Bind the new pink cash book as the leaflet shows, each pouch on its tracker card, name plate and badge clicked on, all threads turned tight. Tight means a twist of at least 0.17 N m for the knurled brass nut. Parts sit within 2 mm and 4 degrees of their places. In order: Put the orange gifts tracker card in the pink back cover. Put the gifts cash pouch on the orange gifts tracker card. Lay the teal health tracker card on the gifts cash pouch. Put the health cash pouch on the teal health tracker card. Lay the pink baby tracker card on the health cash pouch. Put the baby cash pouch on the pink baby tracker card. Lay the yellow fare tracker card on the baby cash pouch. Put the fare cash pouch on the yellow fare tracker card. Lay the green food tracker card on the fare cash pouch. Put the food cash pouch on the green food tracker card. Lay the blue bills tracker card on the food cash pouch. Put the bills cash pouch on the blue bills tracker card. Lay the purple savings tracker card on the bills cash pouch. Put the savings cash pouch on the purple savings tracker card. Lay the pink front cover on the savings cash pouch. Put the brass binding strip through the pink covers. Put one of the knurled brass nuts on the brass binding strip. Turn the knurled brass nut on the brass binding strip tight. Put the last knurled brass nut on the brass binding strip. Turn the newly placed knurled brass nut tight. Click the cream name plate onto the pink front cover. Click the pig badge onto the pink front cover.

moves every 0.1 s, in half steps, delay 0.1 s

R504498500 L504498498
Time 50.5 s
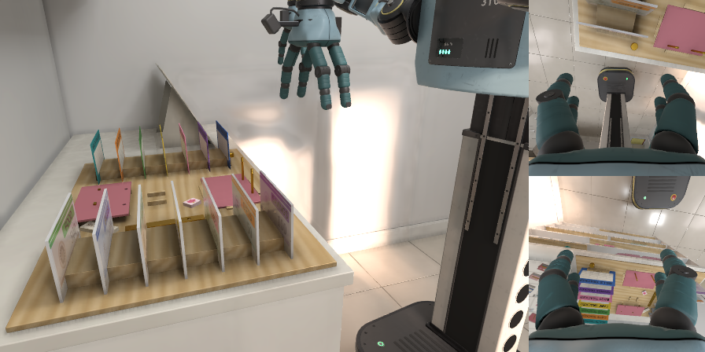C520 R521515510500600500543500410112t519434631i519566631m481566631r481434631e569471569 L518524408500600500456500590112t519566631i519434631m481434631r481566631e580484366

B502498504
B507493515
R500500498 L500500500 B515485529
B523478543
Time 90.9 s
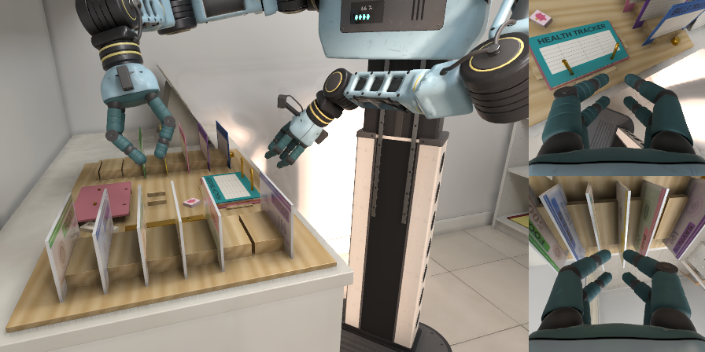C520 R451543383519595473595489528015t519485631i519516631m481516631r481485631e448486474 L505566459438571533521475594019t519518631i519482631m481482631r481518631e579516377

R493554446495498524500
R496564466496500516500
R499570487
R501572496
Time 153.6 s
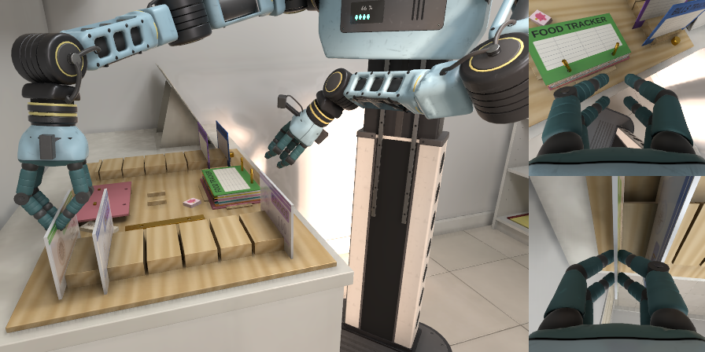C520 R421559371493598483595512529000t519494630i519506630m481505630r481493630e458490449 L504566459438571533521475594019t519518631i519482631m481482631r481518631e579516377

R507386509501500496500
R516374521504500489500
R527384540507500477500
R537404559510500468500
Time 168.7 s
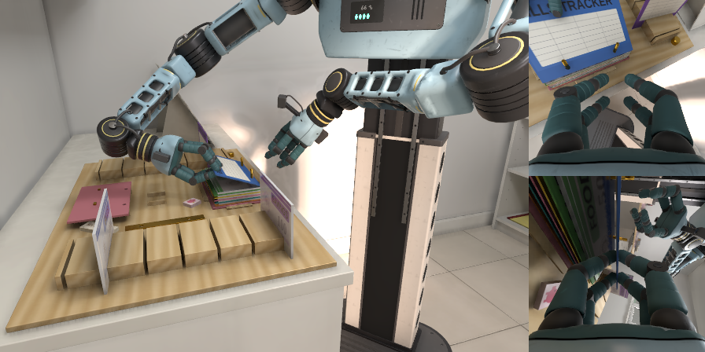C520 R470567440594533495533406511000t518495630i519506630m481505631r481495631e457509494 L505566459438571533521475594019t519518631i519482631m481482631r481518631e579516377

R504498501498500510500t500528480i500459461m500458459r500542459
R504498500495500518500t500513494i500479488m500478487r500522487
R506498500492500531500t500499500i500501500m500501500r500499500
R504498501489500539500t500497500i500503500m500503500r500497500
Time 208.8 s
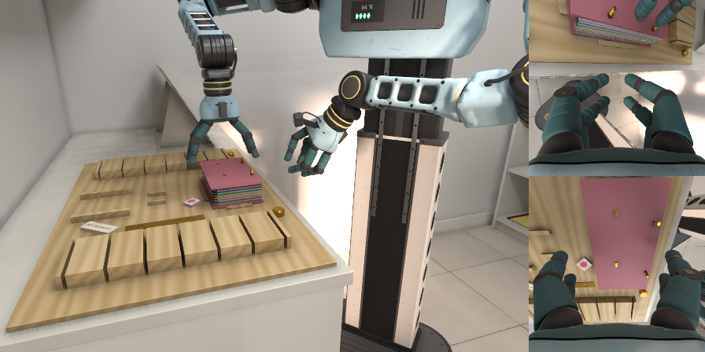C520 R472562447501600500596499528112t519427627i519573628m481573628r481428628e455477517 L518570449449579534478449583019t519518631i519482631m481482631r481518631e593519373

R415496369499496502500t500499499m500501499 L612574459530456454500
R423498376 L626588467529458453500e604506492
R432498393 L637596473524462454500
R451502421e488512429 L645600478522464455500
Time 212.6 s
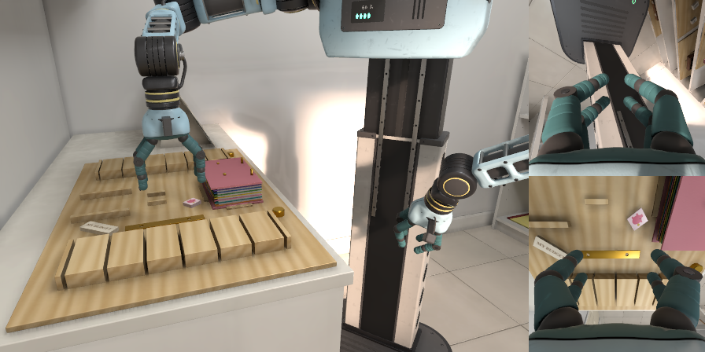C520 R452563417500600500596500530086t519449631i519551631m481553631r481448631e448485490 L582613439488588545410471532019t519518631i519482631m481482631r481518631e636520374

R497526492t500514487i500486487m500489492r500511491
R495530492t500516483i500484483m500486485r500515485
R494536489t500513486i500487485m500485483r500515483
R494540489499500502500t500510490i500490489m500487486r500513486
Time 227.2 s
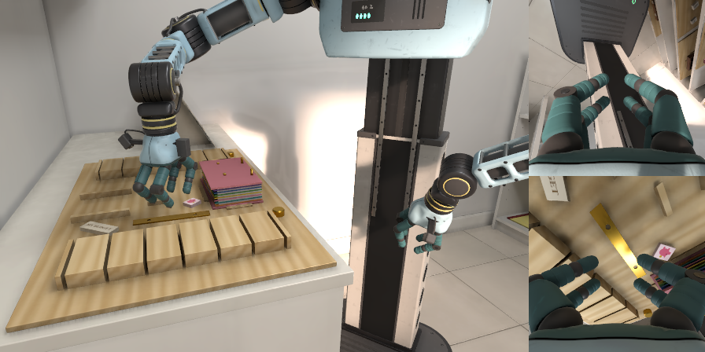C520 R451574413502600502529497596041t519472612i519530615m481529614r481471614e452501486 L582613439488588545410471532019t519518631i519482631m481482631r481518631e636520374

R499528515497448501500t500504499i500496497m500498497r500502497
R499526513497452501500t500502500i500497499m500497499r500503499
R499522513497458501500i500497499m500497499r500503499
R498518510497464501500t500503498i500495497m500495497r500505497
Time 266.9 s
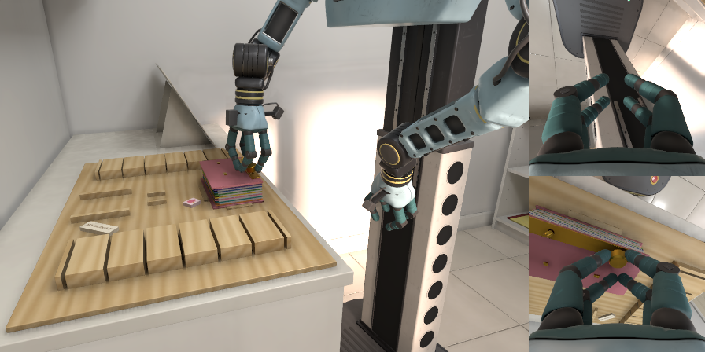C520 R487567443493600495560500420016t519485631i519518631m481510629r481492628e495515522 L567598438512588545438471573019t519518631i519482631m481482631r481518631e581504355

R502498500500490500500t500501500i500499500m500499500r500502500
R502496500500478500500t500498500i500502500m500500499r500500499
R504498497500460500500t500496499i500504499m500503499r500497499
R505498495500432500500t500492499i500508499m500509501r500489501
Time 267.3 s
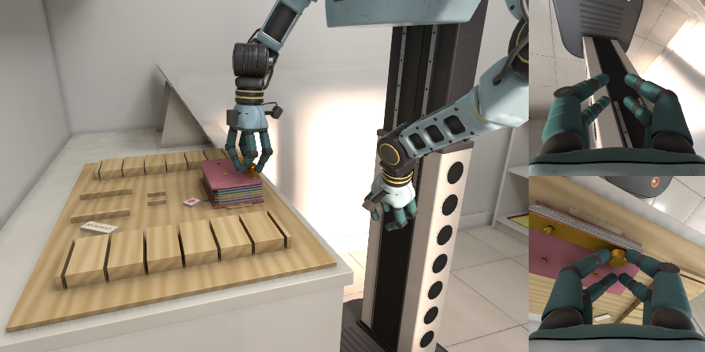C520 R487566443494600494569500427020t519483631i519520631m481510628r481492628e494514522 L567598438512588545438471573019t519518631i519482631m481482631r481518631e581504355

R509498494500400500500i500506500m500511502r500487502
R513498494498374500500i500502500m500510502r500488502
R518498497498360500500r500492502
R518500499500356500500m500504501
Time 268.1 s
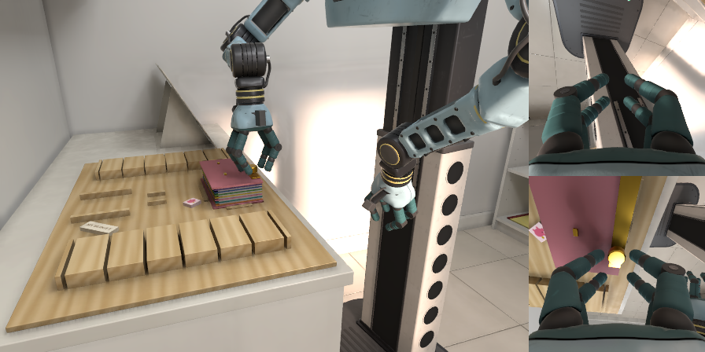C520 R492566442505600493578500562032t519476631i519524631m481523631r481477631e482504521 L567598438512588545438471573019t519518631i519482631m481482631r481518631e581504355

R510498515500354500500
R509498517500354500500
R505500517500354500500
R503500518500354500500
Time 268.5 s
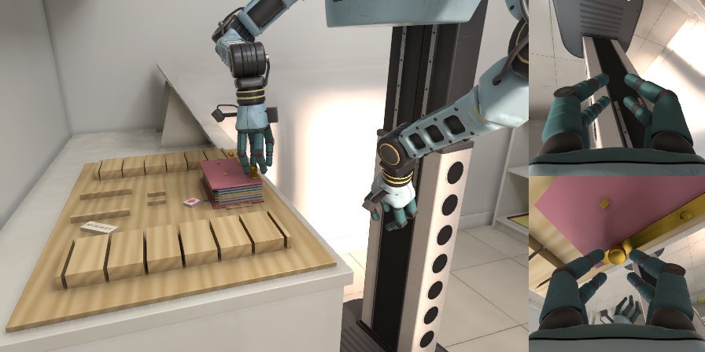C520 R493566444508600499506500600031t519476631i519524631m481523631r481477631e477499519 L567598438512588545438471573019t519518631i519482631m481482631r481518631e581504355

R499498516500354498500
R494498515500354498500
R492498515500354500500
R490500514498354500500
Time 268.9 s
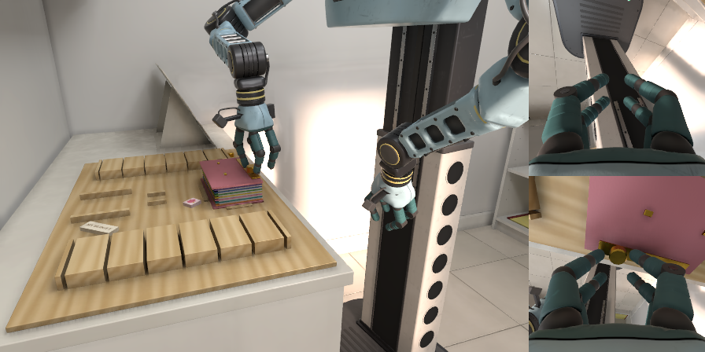C520 R493566447507600505437500578031t519476631i519524631m481523631r481477631e474495517 L567598438512588545438471573019t519518631i519482631m481482631r481518631e581504355

R487500510498354500500
R487498506500354500500
R484498503500354500500
R486498498500354500500
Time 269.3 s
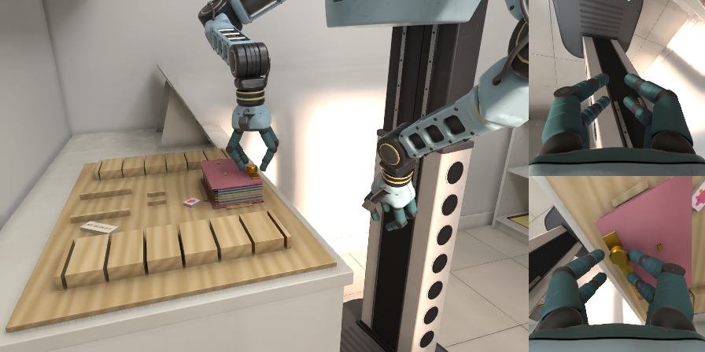C520 R490566448500600508400500494031t519476631i519524631m481523631r481477631e470488513 L567598438512588545438471573019t519518631i519482631m481482631r481518631e581504355

R485500496500356500500
R487500494500356500500
R491500491500354500500
R492500489498366500500
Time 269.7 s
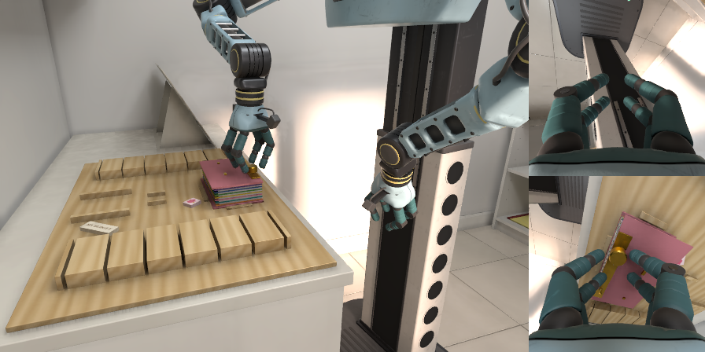C520 R487567447494600506437501422031t519476631i519524631m481523631r481477631e467483511 L567598438512588545438471573019t519518631i519482631m481482631r481518631e581504355

R494500491498388500500
R497500494500422502500
R500500498500456502500
hold
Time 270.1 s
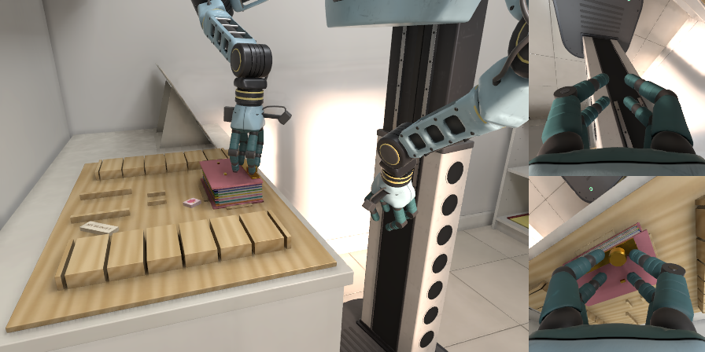C520 R486567446492600502483500401031t519476631i519524631m481523631r481477631e466479509 L567598438512588545438471573019t519518631i519482631m481482631r481518631e581504355

hold
hold
hold
R496500501
R492500499
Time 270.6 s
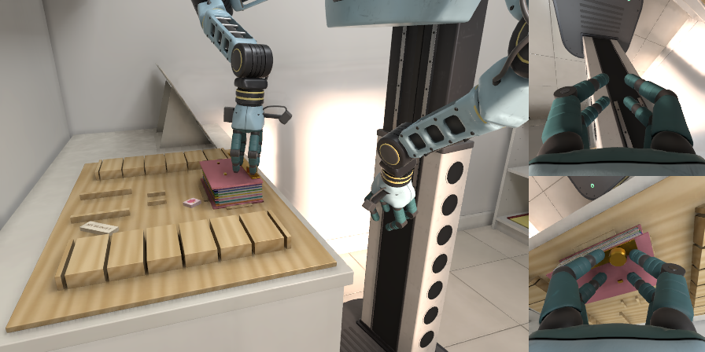C520 R486567446491600501488500401031t519476631i519524631m481523631r481477631e466479509 L567598438512588545438471573019t519518631i519482631m481482631r481518631e581504355

hold
R496498501
hold
hold
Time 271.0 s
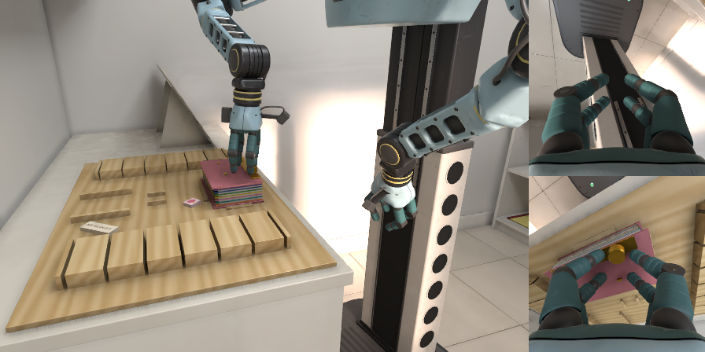C520 R485567445492600501488500401031t519476631i519524631m481523631r481477631e466479509 L567598438512588545438471573019t519518631i519482631m481482631r481518631e581504355

hold
R500500502500504500500t500506499i500496500m500496500r500505500
R501500504500508500500
R501500506500524500500t500506500i500496500m500496500
R503500508500544500500t500504500i500496500m500496500r500505500
R506500511500580500500t500499500i500496500m500496500
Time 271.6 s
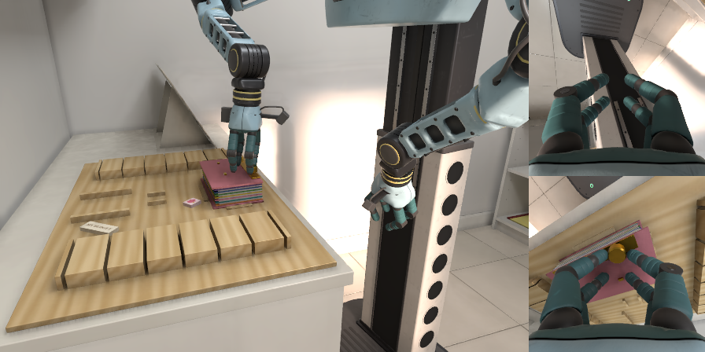C520 R485567446492600502480500402023t519482631i519521631m481519631r481481631e466479510 L567598438512588545438471573019t519518631i519482631m481482631r481518631e581504355

R510500515500612500500t500502499i500498499m500498499r500502499
R513500516500636500500t500508497i500491497m500492497r500508497
R517500516500644500500t500513495i500484494m500486494r500515494
R520498513500648500500t500514495i500482493m500484494r500516493
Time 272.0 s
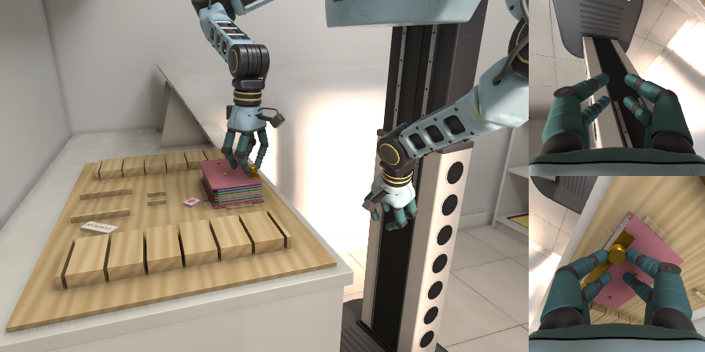C520 R486567448494600506433500425021t519482631i519519631m481516630r481485630e467483511 L567598438512588545438471573019t519518631i519482631m481482631r481518631e581504355

R522498509500648500500t500514495i500481493
R523498504500648500500r500507497
R522498500500648500500
R522498497500648500500
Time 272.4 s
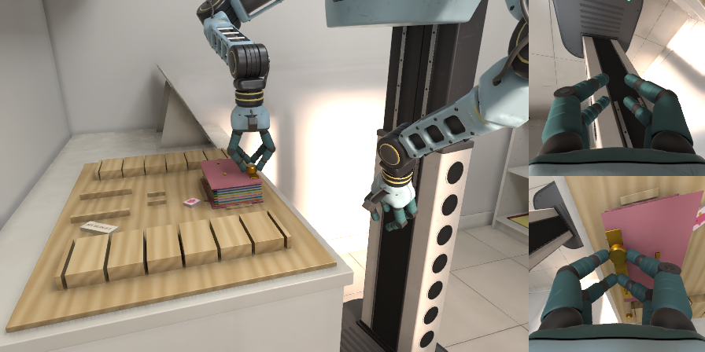C520 R490567449500600508400500501019t519484630i519519631m481506627r481494627e470489514 L567598438512588545438471573019t519518631i519482631m481482631r481518631e581504355

R519498493500648500500
R517498489500648500500
R512498484500650500500
R509498482500650500500
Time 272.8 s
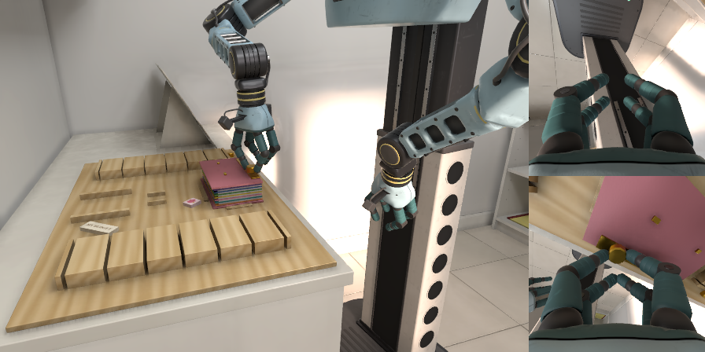C520 R493567448507600506435500576019t519483631i519519631m481506627r481494627e473494517 L567598438512588545438471573019t519518631i519482631m481482631r481518631e581504355

R505498481500650500500
R501498482500648500500
R495498483500648500500
R491498483500648500500
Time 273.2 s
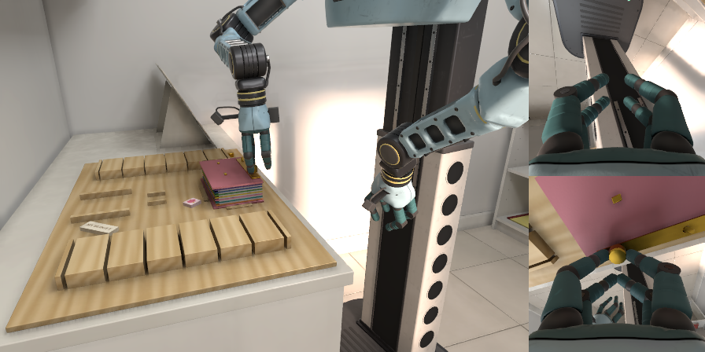C520 R494567444509600499515500599019t519483631i519519631m481506627r481494627e478500519 L567598438512588545438471573019t519518631i519482631m481482631r481518631e581504355

R488498486500648500500
R486498488500648500500
R483498493500648500500
R481498497500648500500
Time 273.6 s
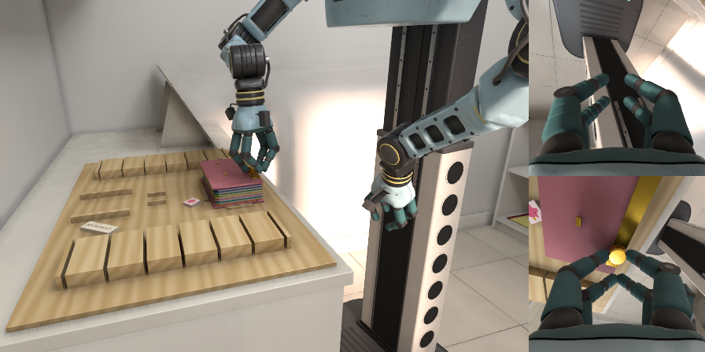C520 R491567441505600492589499545019t519484631i519519631m481506627r481494627e484507521 L567598438512588545438471573019t519518631i519482631m481482631r481518631e581504355

R480498501500648502500
R481498505500650502500
R483498507500646502500t500512496i500480492
R485498510500626500500
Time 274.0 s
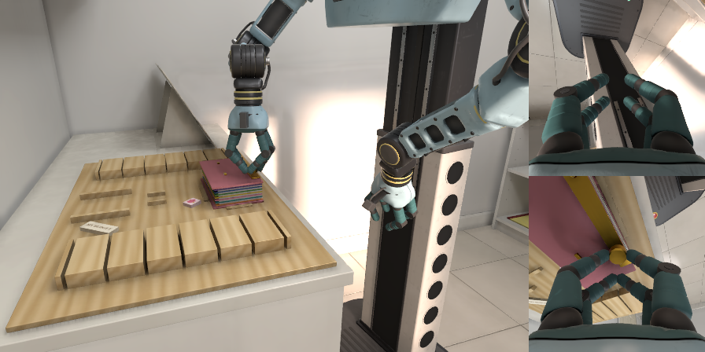C520 R488567441498600492596500472019t519484630i519519631m481506627r481494627e489511522 L567598438512588545438471573019t519518631i519482631m481482631r481518631e581504355

R491498509500598500500
R495498509500560500500
hold
Rt500508497i500486494m500499499r500501499
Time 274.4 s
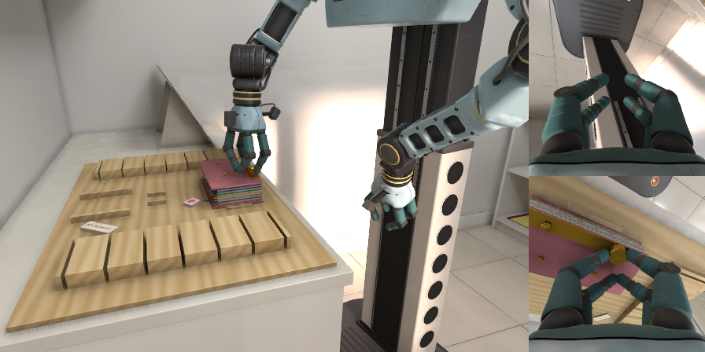C520 R486567442494600494562500421019t519484631i519519631m481506627r481494627e495515521 L567598438512588545438471573019t519518631i519482631m481482631r481518631e581504355

Rt500505499i500491497m500504502r500497502
hold
R502498502500500500500i500490497r500498501
R502498500500498500500t500503499i500495499m500500499r500500499
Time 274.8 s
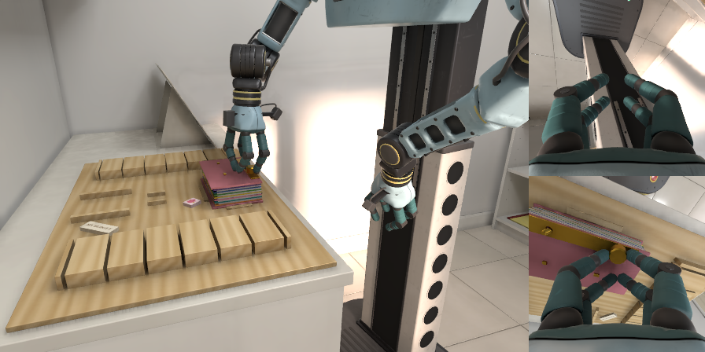C520 R486567442493600495559500419020t519483631i519520631m481509629r481492629e495515521 L567598438512588545438471573019t519518631i519482631m481482631r481518631e581504355

R502496500500492500500t500500499i500499500m500498499r500501499
R504496499500478500500t500498500i500502500m500500499r500499499
R506496497500460500500t500496500i500504500m500503500r500496500
R509498494500432500500t500494500i500506500m500509502r500490502
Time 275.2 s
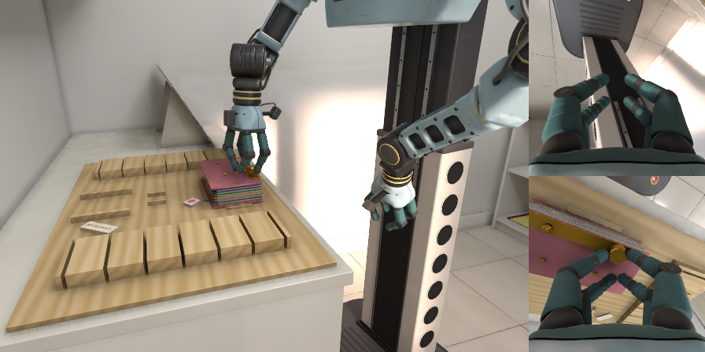C520 R486567442494600494564500423024t519481631i519521631m481509628r481492627e495515521 L567598438512588545438471573019t519518631i519482631m481482631r481518631e581504355

R513498492500400500500i500504500m500511503r500488503
R517500493500374500500t500497500i500500499m500510503r500489503
R521498495500360500500i500498500m500508502
R522498500500356500500r500495501
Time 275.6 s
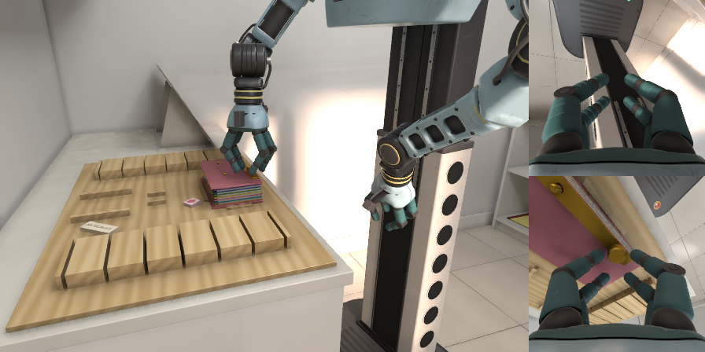C520 R489567440498600492598500481032t519476631i519524631m481520631r481480630e488510521 L567598438512588545438471573019t519518631i519482631m481482631r481518631e581504355

R523498504500354498500i500499500
R522498509500354498500m500502500
R518500511500354500500
R517500516500354500500
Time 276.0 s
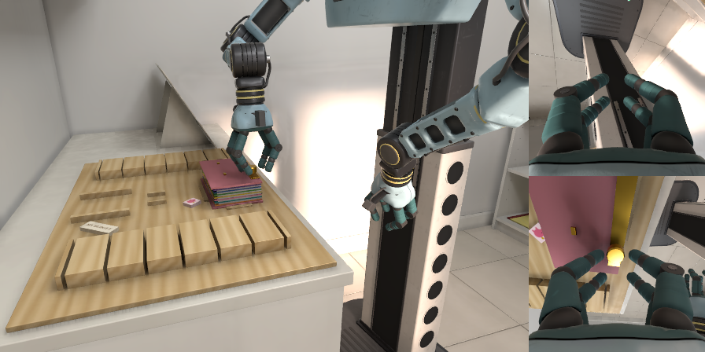C520 R492566441505600494580500560031t519476631i519523631m481523631r481477631e482505521 L567598438512588545438471573019t519518631i519482631m481482631r481518631e581504355

R515500518500354500500
R509498521500354498500
R505498521500354498500
R500498522500354498500
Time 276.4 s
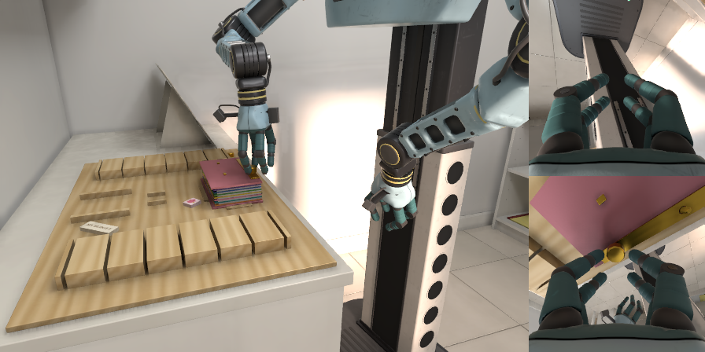C520 R494567444508600499519499598031t519476631i519523631m481524631r481477631e478501519 L567598438512588545438471573019t519518631i519482631m481482631r481518631e581504355

R498500523500354500500
R493500521500354500500
R489498518500354500500
R484498515500354500500
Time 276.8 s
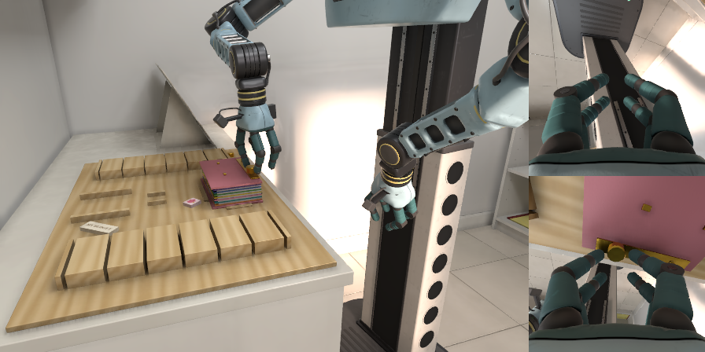C520 R493567448506600506439499579031t519476631i519523631m481524631r481477631e474495517 L567598438512588545438471573019t519518631i519482631m481482631r481518631e581504355

R482498511500354500500
R481500507500354500500
R480498503500354500500
R482498499500354500500
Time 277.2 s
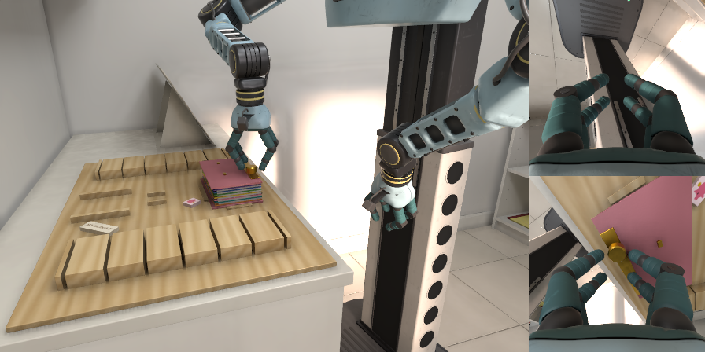C520 R490567449500600509400499507031t519476631i519523631m481524631r481477631e470489515 L567598438512588545438471573019t519518631i519482631m481482631r481518631e581504355

R483498493500354500500
R484500490500354500500
R486500486500354500500
R490500485500366500500
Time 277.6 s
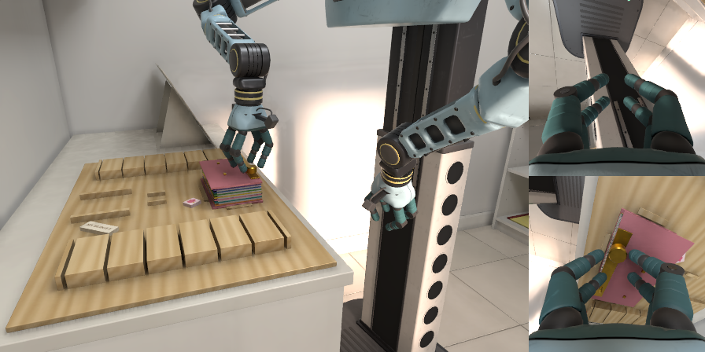C520 R486567448493600505436500423031t519476631i519523631m481524631r481477631e467482511 L567598438512588545438471573019t519518631i519482631m481482631r481518631e581504355

R494500487500388500500
R496502490500422500500
R499500496500458500500
hold
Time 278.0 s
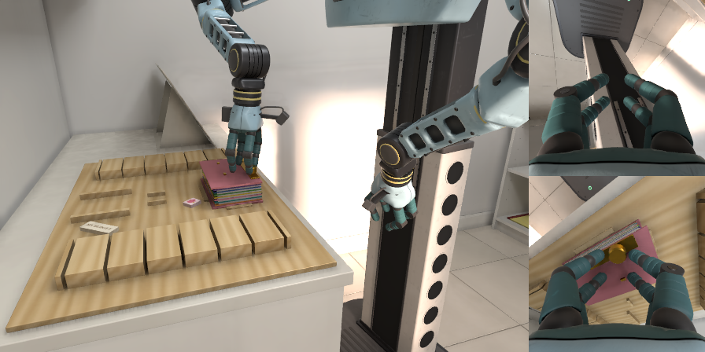C520 R485567445492600501483500401031t519476631i519523631m481524631r481477631e466479509 L567598438512588545438471573019t519518631i519482631m481482631r481518631e581504355

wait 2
R502500502500500500500
Rt500505500i500495500m500495500r500504500
R500500500500502500500
R498500500500508500500t500505500i500495500r500504500
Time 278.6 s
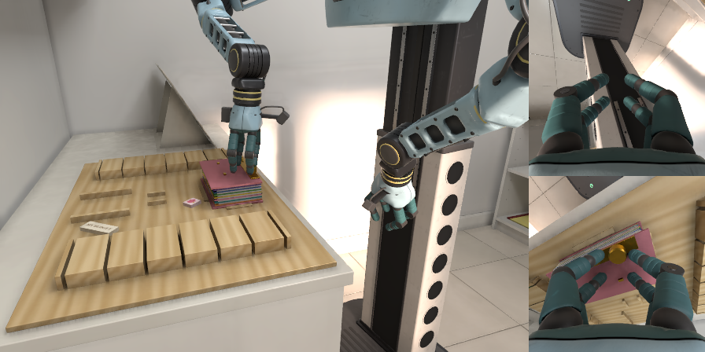C520 R485567446492600501485500401030t519477631i519523631m481523631r481477631e466479509 L567598438512588545438471573019t519518631i519482631m481482631r481518631e581504355

R499500504500522500500t500505500i500501500m500495500r500504500
R501500508500544500500t500501500i500501500m500496500r500504500
R506498513500580500500t500503499i500495499m500496499r500503499
R510498515500614500500t500508497i500486496m500491496r500510496
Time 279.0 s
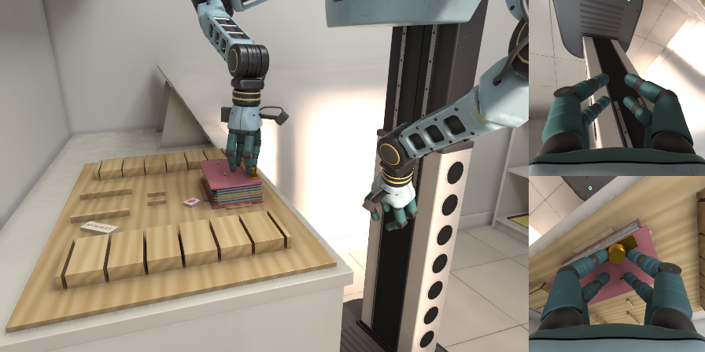C520 R485567446492600502474500403023t519481632i519521631m481517631r481482631e466480510 L567598438512588545438471573019t519518631i519482631m481482631r481518631e581504355

R515498516500636500500t500512495i500480492m500485493r500516493
R516500514500644500500t500513495i500480492m500485494r500515494
R520498511500646500500t500514495i500480492r500511496
R522498509500648500500i500480492
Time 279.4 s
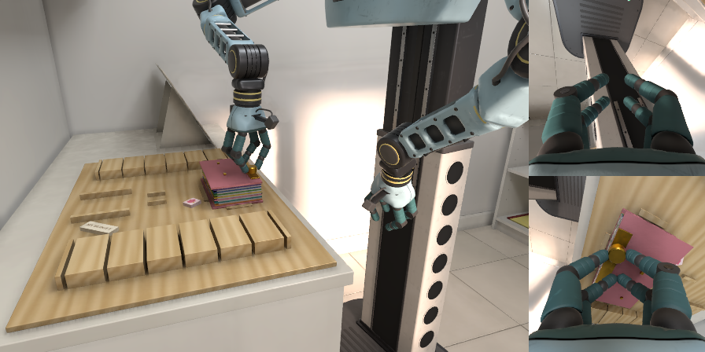C520 R487567448496600507412500452019t519483631i519518631m481506627r481494626e468486513 L567598438512588545438471573019t519518631i519482631m481482631r481518631e581504355

R523498504500648500500
R522498499500648500500i500480492m500493497
R521498495500648500500
R519496491500648500500
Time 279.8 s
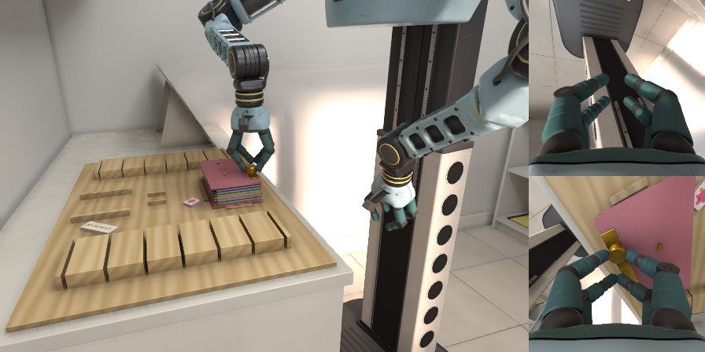C520 R491567449503600508406500534018t519483631i519518631m481506627r481494627e472492516 L567598438512588545438471573019t519518631i519482631m481482631r481518631e581504355

R516496487500648500500
R514496484500648500500
R509498482500648500500
R505498481500648500500
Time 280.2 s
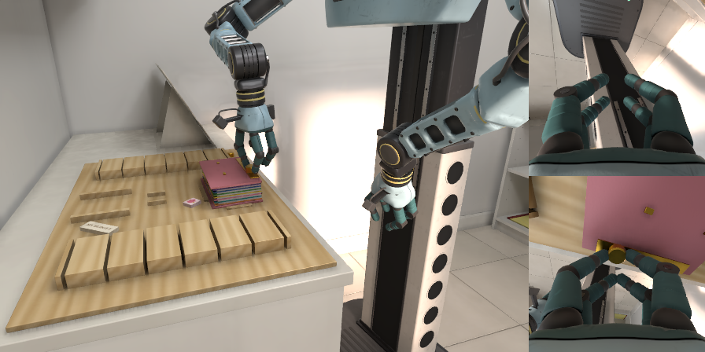C520 R493567446508600503464500593018t519483631i519518631m481506627r481494627e475497518 L567598438512588545438471573019t519518631i519482631m481482631r481518631e581504355

R499498482500648500500
R495498483500648502500
R491498483500648502500
R488496486500648500500
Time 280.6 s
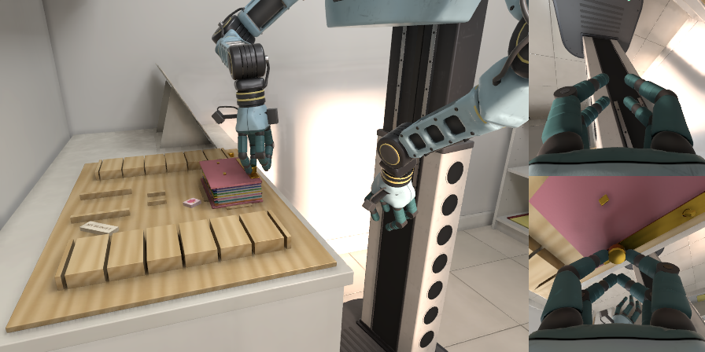C520 R493567442508600496546500589018t519483631i519517631m481506627r481494627e480503520 L567598438512588545438471573019t519518631i519482631m481482631r481518631e581504355

R484496488500648500500
R483496493500648500500
R481498497500648500500
R480498501500648502500
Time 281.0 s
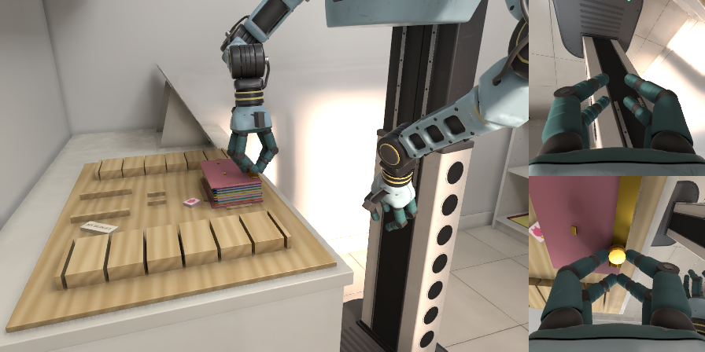C520 R490567440503600492597499523018t519484631i519518631m481506627r481494627e486508521 L567598438512588545438471573019t519518631i519482631m481482631r481518631e581504355

R481498505500648502500
R483496509500644502500
R486496512500626500500
R492496511500598500500
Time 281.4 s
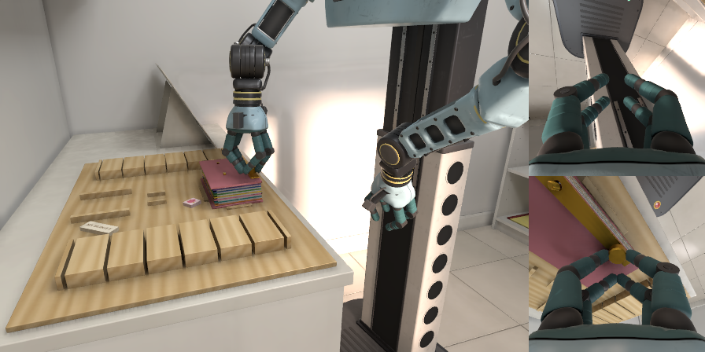C520 R487567441495600493582500443018t519484631i519518631m481506627r481494627e493514521 L567598438512588545438471573019t519518631i519482631m481482631r481518631e581504355

R495498509500560500500
R499498504500530500500
hold
hold
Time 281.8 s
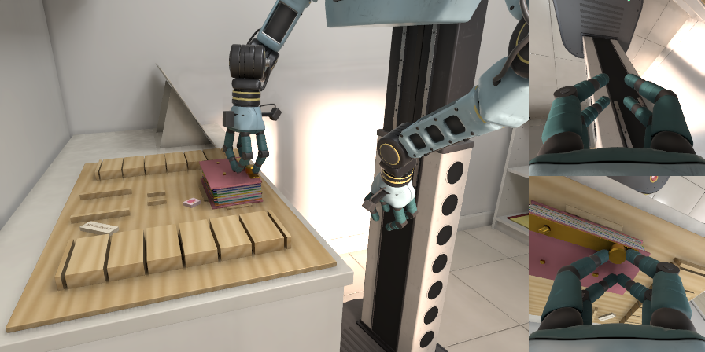C520 R485567442493600495558500419018t519484631i519518631m481506627r481494627e495515521 L567598438512588545438471573019t519518631i519482631m481482631r481518631e581504355

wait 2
R502496502
R502496502502496500500t500506498i500489496m500496498r500503498
R502494502502492500500t500501500i500501500m500501500r500501500
R504494499500478500500t500498500i500502500m500502500r500498500
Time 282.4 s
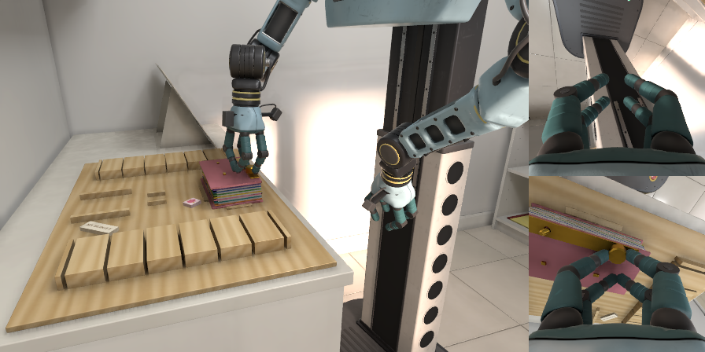C520 R486567442493600495558500419019t519483631i519518631m481506627r481494627e495515521 L567598438512588545438471573019t519518631i519482631m481482631r481518631e581504355

R506494497500460500500t500496500i500503500m500504501r500496501
R509496494500432500500t500494499i500505499m500510501r500490501
R513498492500400500500t500494500m500512503r500488503
R517500493500374500500t500497500i500502500m500511503r500488503
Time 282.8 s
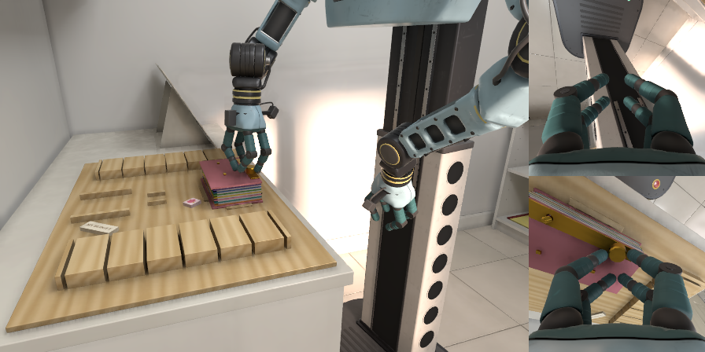C520 R487566441495600494578500437029t519478631i519523631m481512628r481488628e492513521 L567598438512588545438471573019t519518631i519482631m481482631r481518631e581504355

R521500495500360500500m500508502
R522500498500356498500i500499500m500505501r500495501
R523498504500354498500
R522498509500354498500r500498500
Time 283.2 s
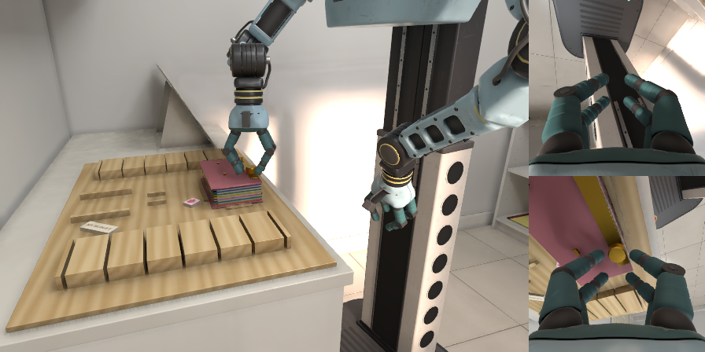C520 R490567440501600492599500511032t519476631i519524631m481522631r481478631e485507521 L567598438512588545438471573019t519518631i519482631m481482631r481518631e581504355

R520498513500354500500m500501500
R517500516500354500500
R513500518500354500500
R509498521500354498500
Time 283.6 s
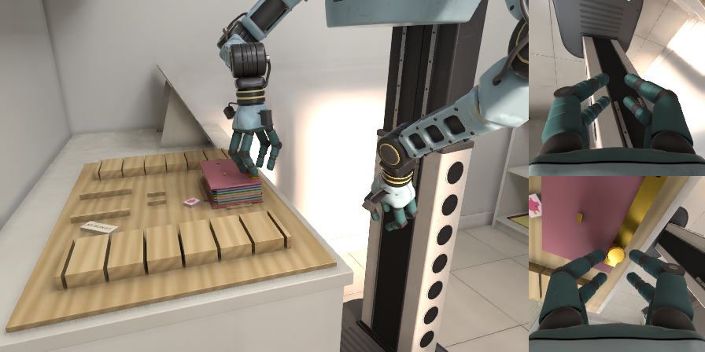C520 R493567442507600496558499582031t519476631i519524631m481523631r481477631e479502519 L567598438512588545438471573019t519518631i519482631m481482631r481518631e581504355

R505498521500354498500
R502498522502354498500
R498500523500354500500
R493500521500352500500
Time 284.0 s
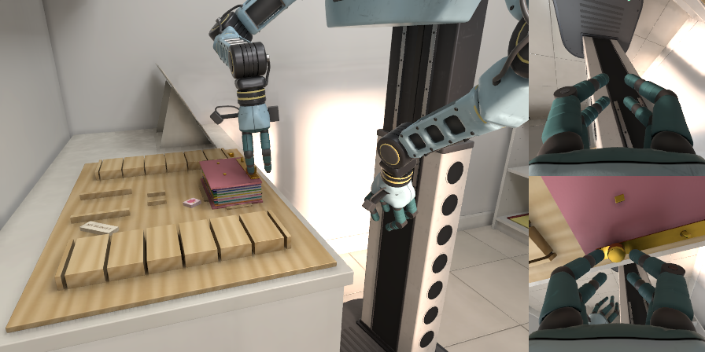C520 R494566445508600502488499599031t519476631i519524631m481523631r481477631e476498518 L567598438512588545438471573019t519518631i519482631m481482631r481518631e581504355

R489498518500352500500
R484498515500354500500
R482498511500354500500
R481500507500354500500
